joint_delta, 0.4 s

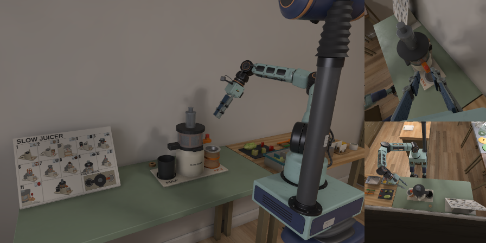R joints 62 67 93 82 138 -75 -52, 596 -31 1057, 16 51 -85, 95 -31 0, 34. Torso joints 332. Base. Camera -467 737 1401, 85 -44 -29, -46 -89 1

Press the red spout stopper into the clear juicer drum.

done
